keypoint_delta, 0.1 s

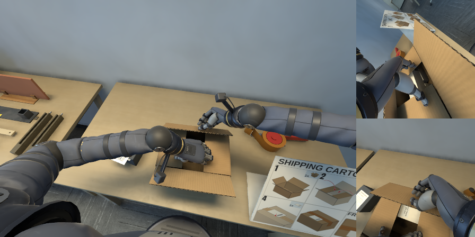R 92 534 370, -63 77 -12, 13 25 96, 9, tips 16 37 123, 21 61 125, 4 61 125, -12 62 122, -28 64 109. L 55 590 251, 4 97 26, -99 0 16, 96, tips 16 16 121, 20 -96 127, 4 -107 125, -13 -107 122, -28 -103 103. Base. Head 12 53. Camera 734, 0 80 61, 100 0 0

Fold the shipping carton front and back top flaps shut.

R498504493499498490501503506t498491502i500500500m500500500r500500500l500500500 L498503500500499500500500500t500500499i500498499m500500500l500499499 B500500500
